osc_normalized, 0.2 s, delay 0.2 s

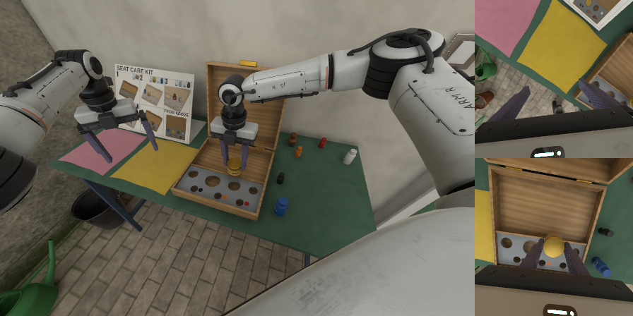R 510 -187 96, -1 0 -100, -67 -74 1, 53. L 648 115 149, 0 0 -100, 0 -100 0, 128. Base. Head -24 46. Camera 144 -33 537, 63 -28 -72, -41 -91 0

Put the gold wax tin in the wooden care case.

[0.021, 0.169, -0.072, 0.000, 0.000, 0.000, 0.28, 0.000, 0.000, 0.000, 0.000, 0.000, 0.000, -1.00, 0.000, 0.000, 0.000, 0.000, 0.000]
